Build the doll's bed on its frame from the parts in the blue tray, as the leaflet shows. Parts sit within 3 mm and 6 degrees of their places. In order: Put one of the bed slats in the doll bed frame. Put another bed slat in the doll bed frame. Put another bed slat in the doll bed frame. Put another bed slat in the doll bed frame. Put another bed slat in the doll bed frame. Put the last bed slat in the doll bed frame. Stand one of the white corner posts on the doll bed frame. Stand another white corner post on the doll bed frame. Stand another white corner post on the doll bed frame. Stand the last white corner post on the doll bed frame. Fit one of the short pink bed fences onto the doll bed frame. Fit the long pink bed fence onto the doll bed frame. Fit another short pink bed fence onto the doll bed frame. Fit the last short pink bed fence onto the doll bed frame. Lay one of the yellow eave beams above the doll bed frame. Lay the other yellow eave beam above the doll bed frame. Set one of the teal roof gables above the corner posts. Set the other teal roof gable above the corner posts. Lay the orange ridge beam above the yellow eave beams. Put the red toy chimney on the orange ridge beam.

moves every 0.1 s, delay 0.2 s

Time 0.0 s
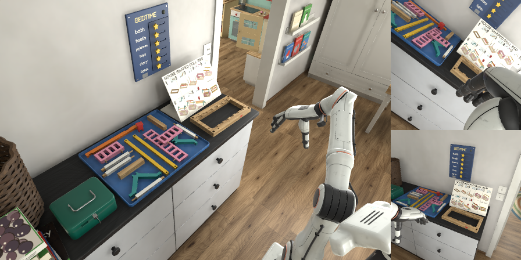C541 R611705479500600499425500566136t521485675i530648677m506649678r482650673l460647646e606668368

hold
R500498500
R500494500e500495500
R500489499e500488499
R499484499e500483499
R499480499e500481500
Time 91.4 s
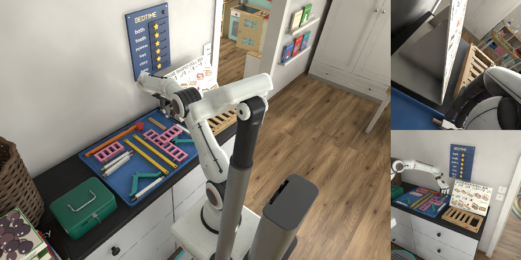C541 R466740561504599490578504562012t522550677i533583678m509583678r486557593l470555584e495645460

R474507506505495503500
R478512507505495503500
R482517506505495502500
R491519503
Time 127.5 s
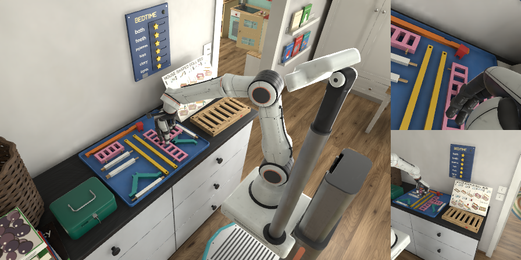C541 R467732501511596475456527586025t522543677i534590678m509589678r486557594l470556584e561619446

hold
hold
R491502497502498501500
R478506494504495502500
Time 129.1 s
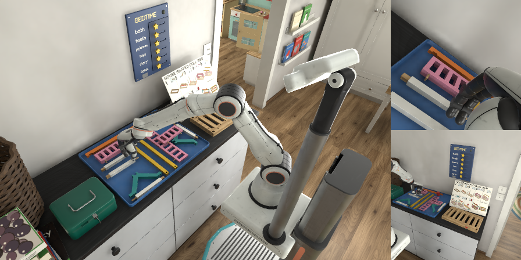C541 R421751490501600500429501570025t522544677i534589678m509589678r486557594l470556584e533633447

hold
hold
R501507501
R500514501
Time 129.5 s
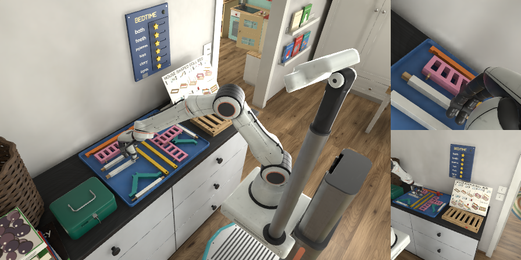C541 R421753490500600500429500570025t522544677i534589678m509589678r486557594l470556584e532633447

R501517501
R501513500
R502506500
R502501500
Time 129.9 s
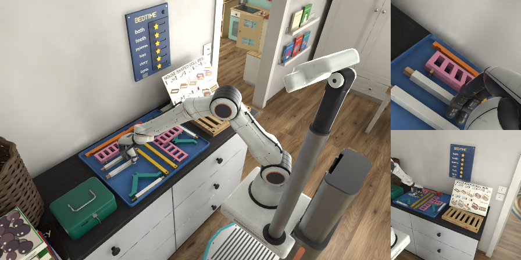C541 R421759490501600500429500570025t522544677i534589678m509589678r486557594l470556584e530636448

hold
R501499500
Rt500503500i500497500m499497500
Rt500505500i500495500m499495500
Ri500494500m500495500
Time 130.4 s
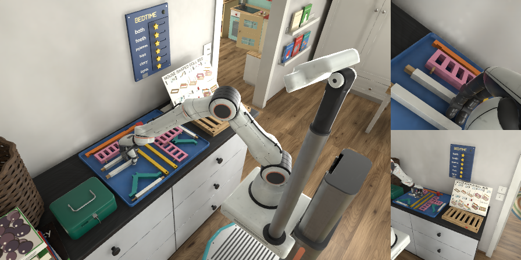C541 R421760490500600500429500570024t522544677i534589678m509589678r486557594l470556584e529636448

Rt500504500i500494500m500495500
Rt500499500i500497500m501500500
Rt501511497i499495498m500495498r500500498l500500499
Rt502523492i498491496m499491495r500500496l500500496
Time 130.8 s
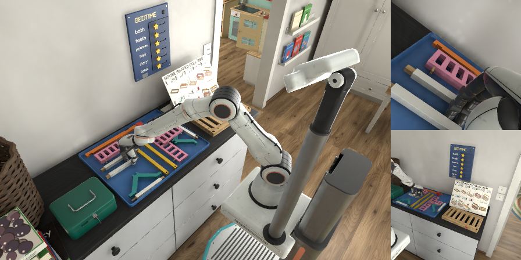C541 R421760490500600500429500570015t522547677i534583679m509584678r486557594l470556584e529636448

Rt503531488i497486494m499486493r500500496l501500496
Rr500500496l501501496
Ri497485495m499486494r500500496l501501496
Rr500501496
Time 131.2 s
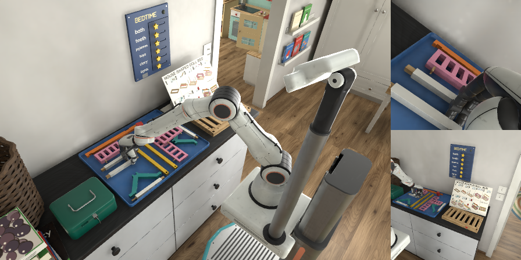C541 R421760490500600500429500570012t522550676i533583678m509583677r486557590l470556581e529636448

Rr500501496l500501497
Rr500501496l500501497
R501497500
R501491500r500501497l500501497
